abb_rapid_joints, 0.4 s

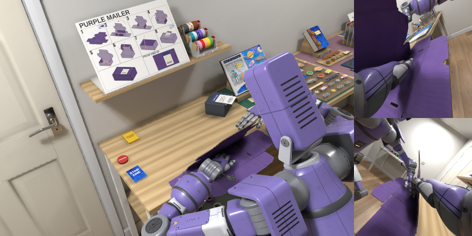R joints 91 54 -40 85 126 -89 -70, 506 -205 865, -4 39 -92, -11 91 39, 31, tips 56 104 74, 26 146 94, 5 154 101, -17 145 98. L joints 94 52 -71 133 47 -54 31, 453 33 771, 12 -15 -98, -62 76 -19, 30, tips 55 -104 74, 26 -143 97, 6 -153 102, -17 -143 99. Torso joints 255. Base. Camera -283 614 1736, 72 -40 -56, -55 -83 -12
T_ROB_R: MoveAbsJ [91.4,54.5,-39.6,85.1,125.9,-89.0,-69.7], vmax, fine, tool0;
T_ROB_R: g_MoveTo 31.1;
T_ROB_R: Set_thumb [56.3,103.6,74.4];
T_ROB_R: Set_index [25.8,145.6,94.5];
T_ROB_R: Set_middle [4.7,153.8,101.4];
T_ROB_R: Set_ring [-17.3,144.5,97.8];
T_ROB_L: MoveAbsJ [94.2,52.3,-71.5,132.8,47.3,-54.4,31.4], vmax, fine, tool0;
T_ROB_L: g_MoveTo 29.5;
T_ROB_L: Set_thumb [55.3,-103.7,74.4];
T_ROB_L: Set_index [26.3,-143.3,97.1];
T_ROB_L: Set_middle [5.6,-153.2,101.9];
T_ROB_L: Set_ring [-16.9,-143.3,99.3];
Set_torso [254.8];
Set_base [0.0,0.0,0.0];

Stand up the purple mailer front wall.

T_ROB_R: MoveAbsJ [92.7,49.8,-38.5,76.1,125.1,-87.3,-70.2], vmax, fine, tool0;
T_ROB_R: g_MoveTo 30.2;
T_ROB_R: Set_thumb [55.8,103.9,74.3];
T_ROB_R: Set_index [29.8,144.1,95.4];
T_ROB_R: Set_middle [5.1,153.3,101.8];
T_ROB_R: Set_ring [-17.3,144.6,97.7];
T_ROB_L: MoveAbsJ [94.7,51.7,-72.0,132.0,48.5,-55.8,31.0], vmax, fine, tool0;
T_ROB_L: g_MoveTo 26.4;
T_ROB_L: Set_thumb [55.3,-103.7,74.5];
T_ROB_L: Set_index [26.7,-142.6,97.6];
T_ROB_L: Set_middle [3.6,-146.2,109.9];
T_ROB_L: Set_ring [-18.5,-141.9,100.3];
Set_base [0.2,0.0,0.0];
